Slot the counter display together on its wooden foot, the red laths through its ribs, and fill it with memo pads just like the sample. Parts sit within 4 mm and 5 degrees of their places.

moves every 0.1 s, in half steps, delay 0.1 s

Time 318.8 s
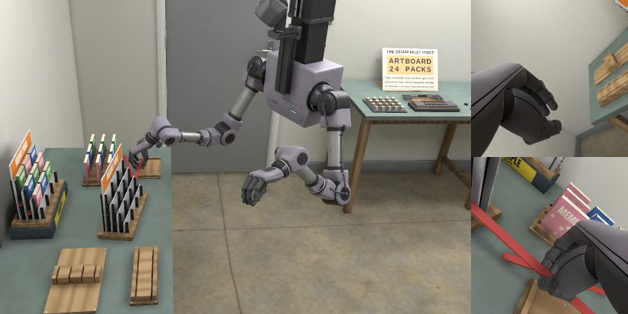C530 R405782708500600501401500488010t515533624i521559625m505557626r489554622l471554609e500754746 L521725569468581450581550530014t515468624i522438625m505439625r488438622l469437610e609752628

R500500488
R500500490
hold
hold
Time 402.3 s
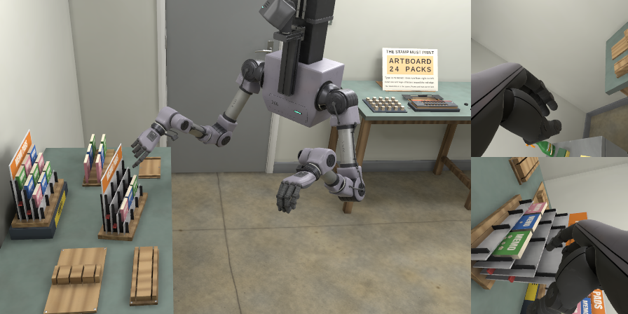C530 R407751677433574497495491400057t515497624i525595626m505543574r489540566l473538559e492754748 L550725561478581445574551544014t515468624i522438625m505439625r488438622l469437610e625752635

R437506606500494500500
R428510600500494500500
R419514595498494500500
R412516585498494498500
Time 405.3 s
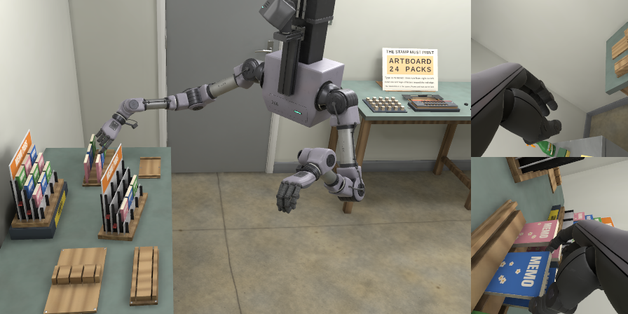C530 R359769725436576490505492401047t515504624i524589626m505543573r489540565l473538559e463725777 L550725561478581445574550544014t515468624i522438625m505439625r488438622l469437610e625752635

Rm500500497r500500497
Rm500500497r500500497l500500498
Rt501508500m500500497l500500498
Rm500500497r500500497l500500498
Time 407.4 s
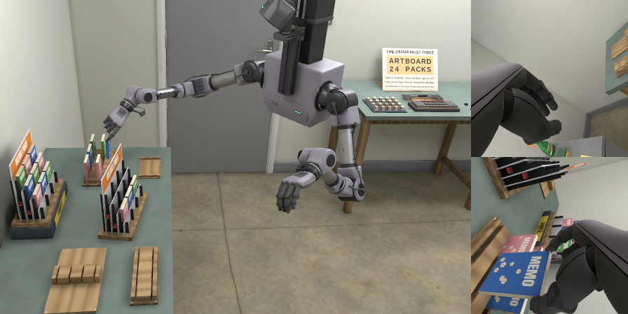C530 R371750724435576493503493400047t514505624i524589626m505544565r488542557l472539552e467714796 L550725561478581445574551544014t515468624i522438625m505439625r488438622l469437610e625752635

R579442431498502498500
R573446422498504500500
R566450413498504500500t502508500
R557456408500504500500
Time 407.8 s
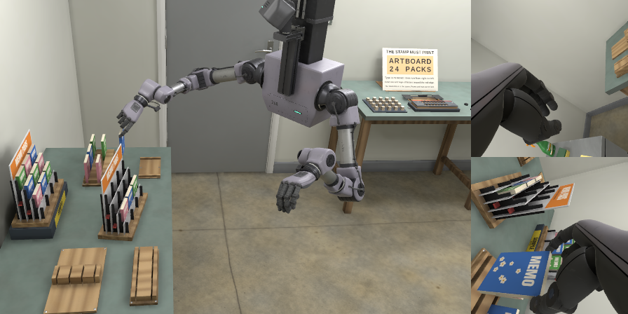C530 R389737710436576494500492400047t514505624i524589626m505544565r488542557l472539552e468712800 L550725561478581445574550544014t515468624i522438625m505439625r488438622l469437610e625752635

R551460397500504500500
R545464390500504500500
R540470387500504500500
R535478382500504500500
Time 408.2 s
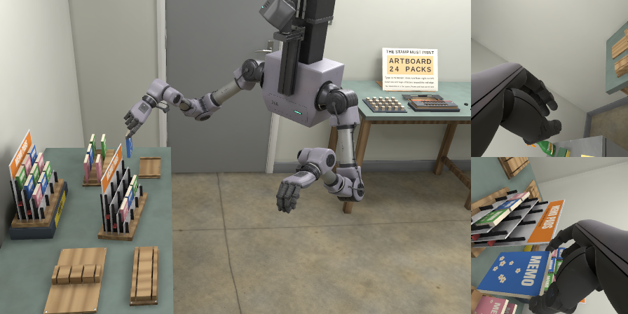C530 R400729689436576496497492400047t515505624i524589626m505544565r488542557l472539552e472739766 L550725561478580445574550544014t515468624i522438625m505439625r488438622l469437610e625753635

R529486381
R525490380502504500500
R519496377
R513504377500504500500
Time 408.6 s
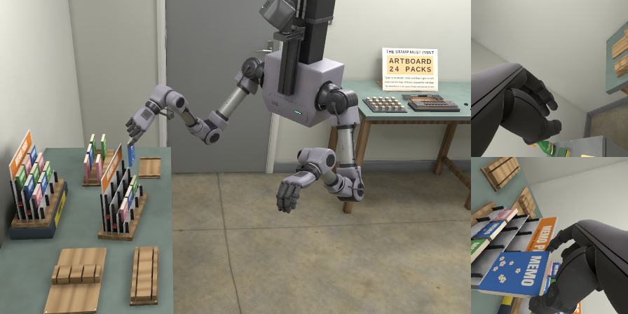C530 R406725664436577497494491401047t515505624i524589626m505544565r488542557l472539552e483743723 L550725561478580445574550544014t515468624i522438625m505439625r488438622l469437610e625753635

R507512378500504500500
R501520379500504502500
R494530380500504502500
R488538385500504502500
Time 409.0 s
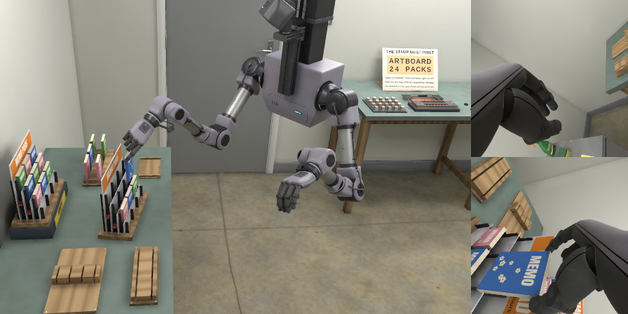C530 R408727638436577499490491401047t515505624i524589626m505544565r488542557l472539552e492735700 L550725561478580445574550544014t515468624i522438625m505439625r488438622l469437610e625753635

R480544408
R474546435
R473538463500500502500t500509500
R478524486
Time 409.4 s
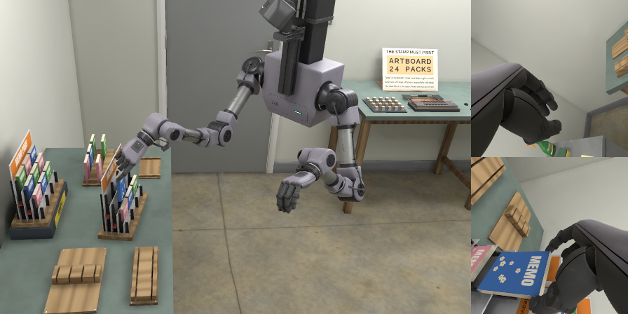C530 R404735618436577501488492401047t515505624i524589626m505544565r488542557l472539552e492725691 L550725561478580445574550544014t515468624i522438625m505439625r488438622l469437610e625752635

R486516498498500502500
hold
hold
R500500500
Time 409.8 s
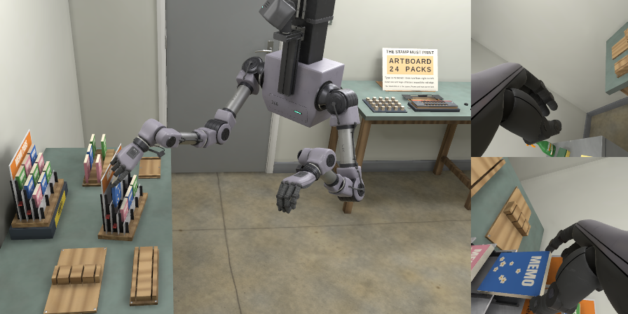C530 R401739616435576501488491401047t515505624i524589626m505544565r488542557l472539552e491724691 L550725561478581445574550544014t515468624i522438625m505439625r488438622l469437610e625752635

hold
R500508500500498500500
R500518500500496500500
R500526500
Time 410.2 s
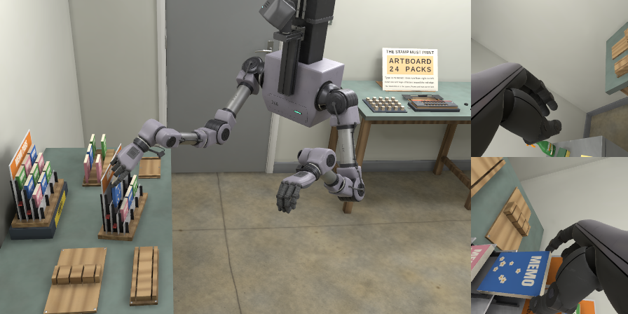C530 R401739616435576500488491401047t515505624i524589626m505544565r488542557l472539552e491724691 L550725561478581445574550544014t515468624i522438625m505439625r488438622l469437610e625752635

R500530500
R500528500
R500520500
R500510500
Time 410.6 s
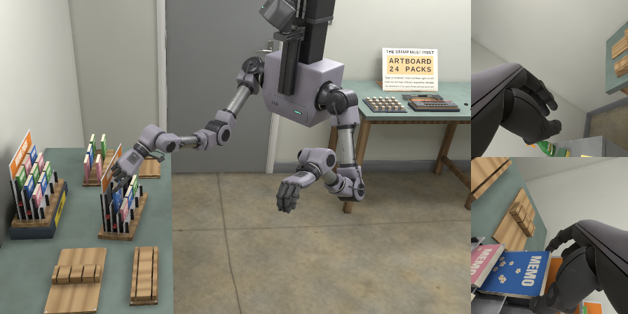C530 R401745616435576500490491401047t515505624i524589626m505544565r488542557l472539552e491726692 L550725561478581445574550544014t515468624i522438625m505439625r488438622l469437610e625752635

hold
hold
hold
R500512500
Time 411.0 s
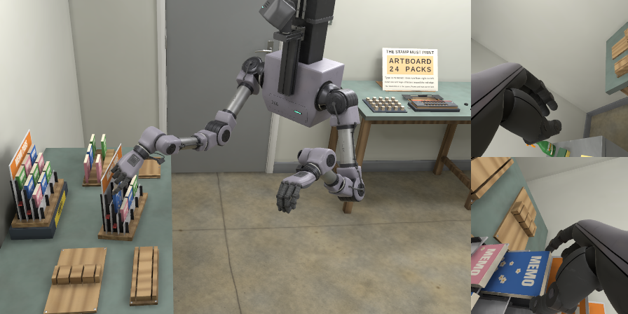C530 R401747616435576500489491401047t515505624i524589626m505544565r488542557l472539552e491727692 L550725561478580445574550544014t515468624i522438625m505439625r488438622l469437610e625752635

R498526500
R500538500
R500540500
R500534500
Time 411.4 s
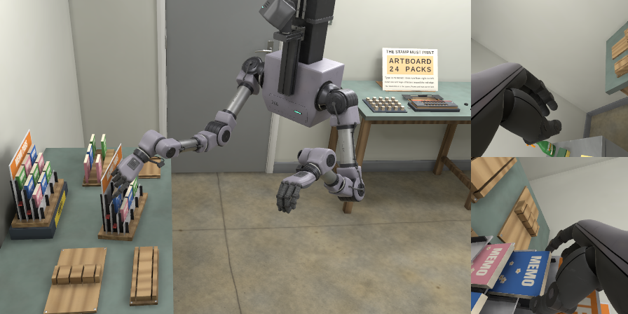C530 R401751616435576500489491401047t515505624i524589626m505544565r488542557l472539552e491727693 L550725561478581445574550544014t515468624i522438625m505439625r488438622l469437610e625752635

R500520500
R500510500
hold
hold
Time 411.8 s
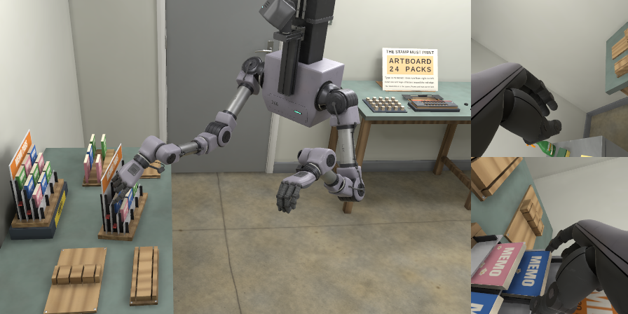C530 R401756616435576500489491401047t514505624i524589626m505544565r488542557l472539552e492728693 L550725561478581445574550544014t515468624i522438625m505439625r488438622l469437610e625752635

R500502500500500498500t501506500i500494500
Rt500502500i500498500
Rt500499500i500501500
hold
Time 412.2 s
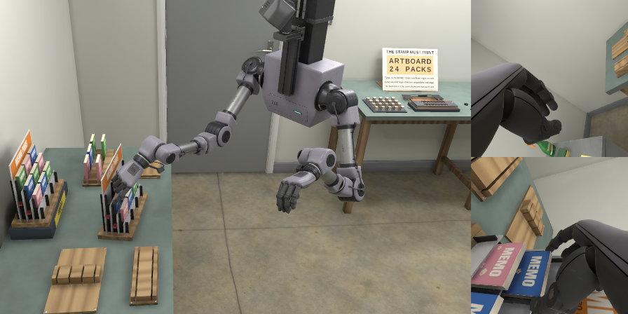C530 R401757616436576500489491401048t514504624i524589625m505544565r488542557l472539552e492728693 L550725561478580445574551544014t515468624i522438625m505439625r488438622l469437610e625752635

R500500500t500499500i500501500
Ri500501500
Rt500497500i500503500
Rt501495500i501504500m500499503r500499503l500499502
Rm500499506r500499505l500499504
Ri500501500m500499507r500499506l500499505
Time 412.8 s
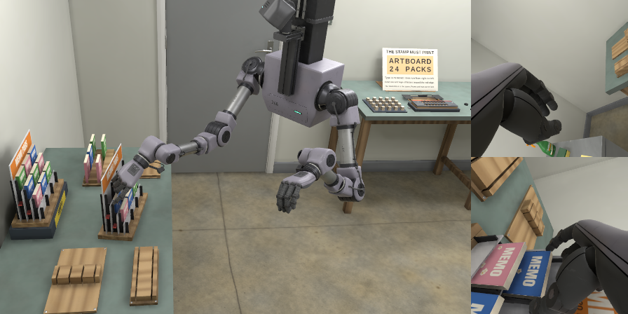C530 R401757616436577500489491401053t514501624i525593625m505544565r488542558l472539552e491728693 L550725561478581445574550544014t515468624i522438625m505439625r488438622l469437610e625752635

Rm500500506r500499505l500499505
Rr500499504
hold
Rm500500501l500500501
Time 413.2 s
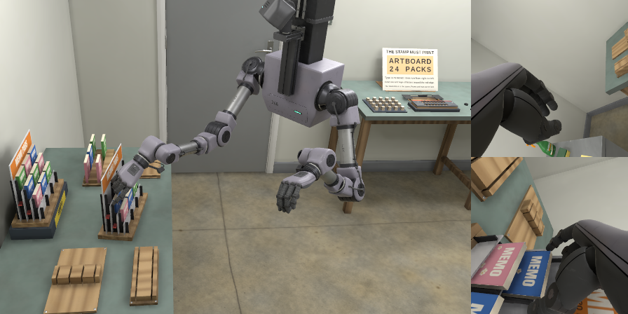C530 R401757616436576500489491401056t515498624i525594625m505543573r489540565l473538559e491728693 L550725561478580445574550544014t515468624i522438625m505439625r488438622l469437610e625752635

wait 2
R504492501t500499500i500501500
R508482499
R516472499
R524466504
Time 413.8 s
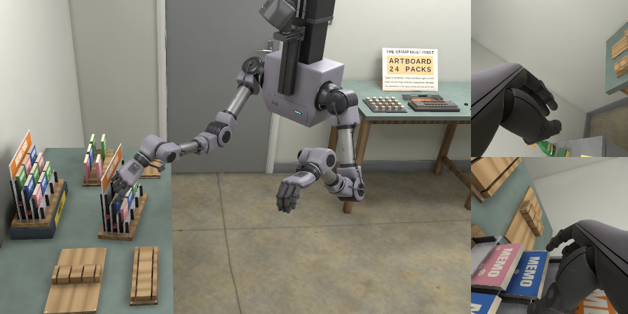C530 R402755616436576500489491401057t514497624i525595625m505543574r489540566l473538559e492728693 L550725561478581445574550544014t515468624i522438625m505439625r488438622l469437610e625752635

R525468520502498500500
R520474542504496503500
R511480573504496503500
R502486604506494503500
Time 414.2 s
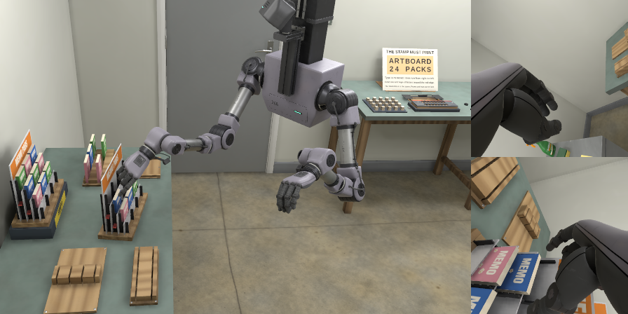C530 R406748620435576499491492401057t514497624i525595625m505543574r489540566l473538559e496733695 L550725561478581445574550544014t515468624i522438625m505439625r488438622l469437610e625752635

R498490619508494503500
R499492625510494504500
R499494625508492503500
R498498627506492503500
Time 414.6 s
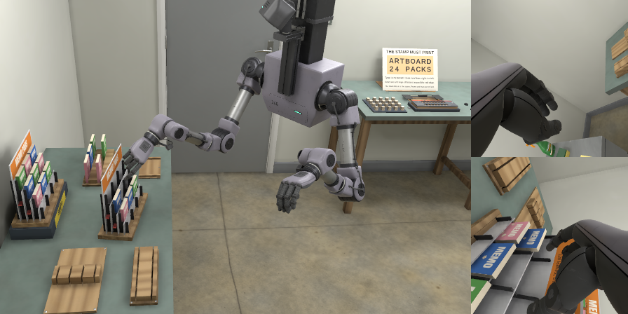C530 R407745644432574500496496400057t514497624i525595625m505543574r489540566l473538559e496745710 L550725561478581445574550544014t515468624i522438625m505439625r488438622l469437610e625752635

R494502631506492501500
R486508629506494501500
R473514623502494500500
R458522615500494498500
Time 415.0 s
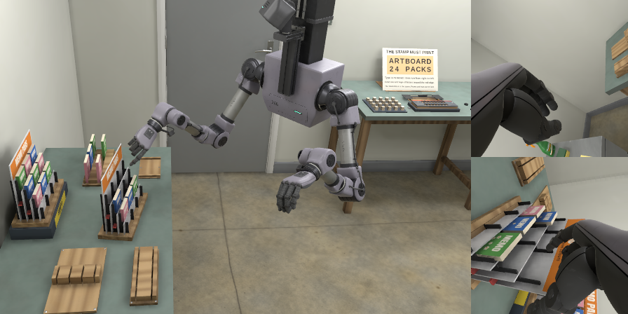C530 R406745672431572499502500400057t514497624i525595625m505543574r489540566l473538559e489752738 L550725561478581445574551544014t515468624i522438625m505439625r488438622l469437610e625752635

R438530600499496496500
R421536581497496495500
R404538560493498495500
R392540544493500495500
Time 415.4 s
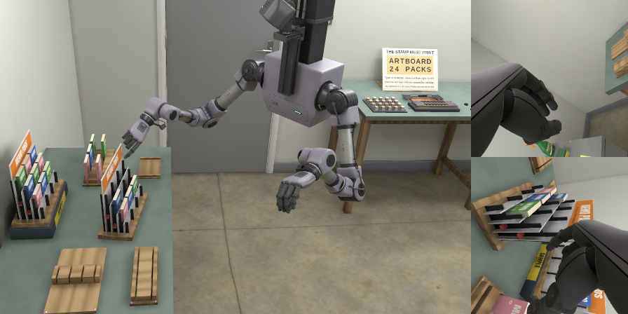C530 R393752693432574496505499400057t514497624i525595625m505543574r489540566l473538559e478742771 L550725561478581445574551544014t515468624i522438625m505439625r488438622l469437610e625752635

R388538527493500495500
R392536516492500497500
R412530509494500497500
R441520503
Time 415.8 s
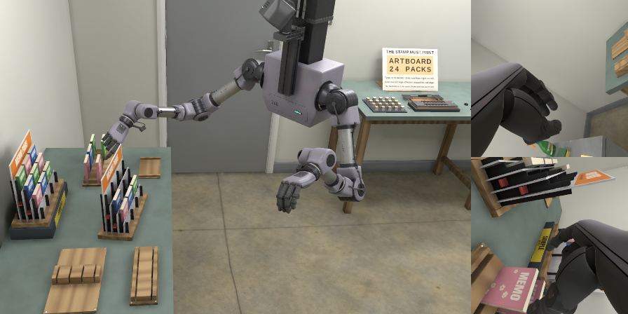C530 R370760700436576491505493400057t514497624i525595625m505543574r489540566l473538559e468734766 L550725561478580445574551544014t515468624i522438625m505439625r488438622l469437610e625752635

R472510500
R492504499500502500500
hold
R500502498500500500500
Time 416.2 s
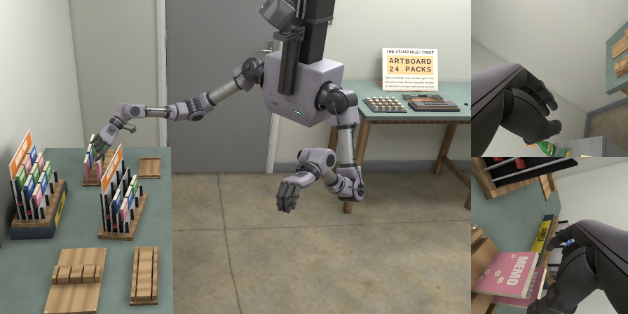C530 R362763701436576491505492400057t514497624i525595625m505543574r489540566l473538559e464731760 L550725561478580445574551544014t515468624i522438625m505439625r488438622l469437610e625752635

R500500498
hold
R500502500
R500514502
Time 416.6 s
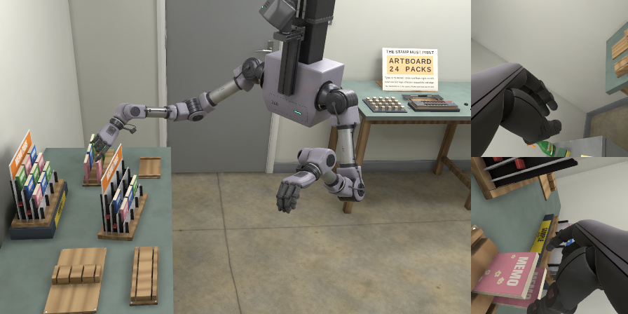C530 R362763701436576490505492400057t514497624i525595625m505543574r489540566l473538559e464731759 L550725561478580445574551544014t515468624i522438625m505439625r488438622l469437610e625752635

R500526502
R500528500
R500520500498500500500
R500510500
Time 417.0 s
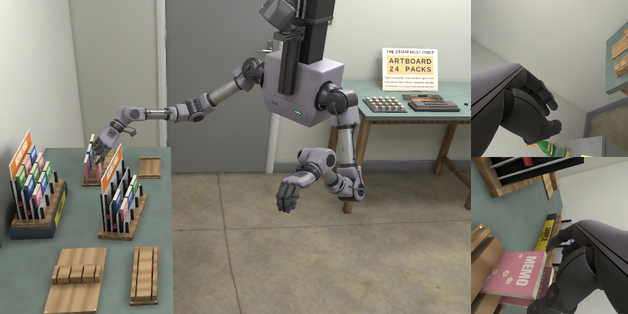C530 R362767701436576491505492400057t514497624i525595625m505543574r489540566l473538559e464732758 L550725561478581445574550544014t515468624i522438625m505439625r488438622l469437610e625752635

hold
hold
Rt501506500i500495500
Rt500507500i499494500
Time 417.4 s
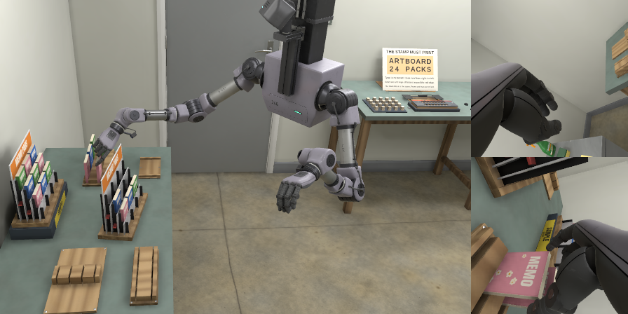C530 R362769701436577490505491401057t514497624i525595625m505543574r489540566l473538559e464732758 L550725561478580445574550544014t515468624i522438625m505439625r488438622l469437610e625752635

Rt500507500i499494500
Rt500507500i499494500
Rt500503500i500498500
Rt501507501i500494501m500500499l500500499
R500500500t501509501i500492501m500500497r500500497l500500497
hold
Ri499492500m500500497r500500497l500500498
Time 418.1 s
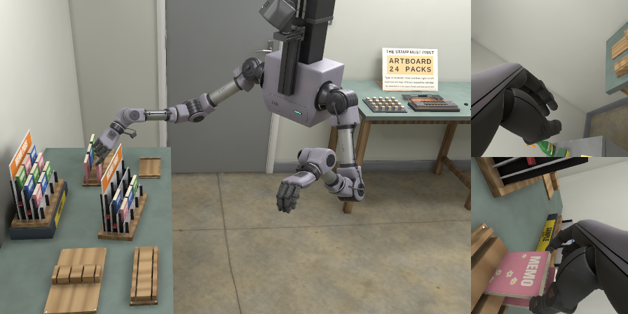C530 R362768701436576490505491401047t515505624i524589626m505543573r489540565l473538558e464732758 L550725561478581445574550544014t515468624i522438625m505439625r488438622l469437610e625752635

Rm500500497r500500497l500500498
Rm500500497l500500498
Rm500500497r500500497l500500498
hold
R500498500m500500497r500501498l500501498
R500492500
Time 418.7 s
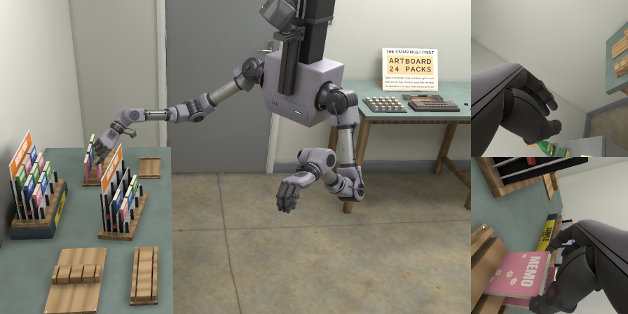C530 R362768701436576490505491401047t515504624i524589626m505543567r489540559l473538554e464732758 L550725561478581445574550544014t515468624i522438625m505439625r488438622l469437610e625752635

R500480500
R500468500m500501499r500501499l500501499
R500462500
R500462500
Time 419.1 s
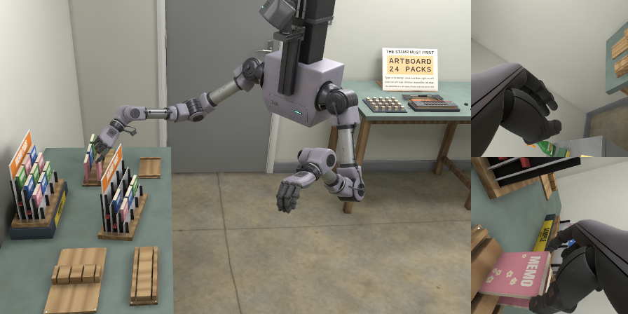C530 R362765701436576490505491401047t515505624i524589626m505544565r488541558l473539553e464732759 L550725561478581445574550544014t515468624i522438625m505439625r488438622l469437610e625752635

R500470500
hold
R500496500
hold
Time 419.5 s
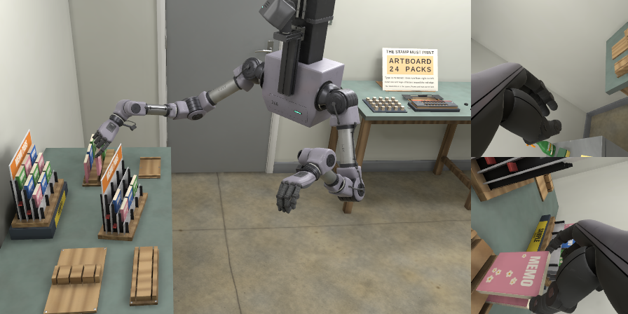C530 R362759701436577490505491401047t515505624i524589626m505544564r488542558l472539552e463730761 L550725561478581445574551544014t515468624i522438625m505439625r488438622l469437610e625752635

hold
R512486500
R529470498500504500500
R551452498500506500500
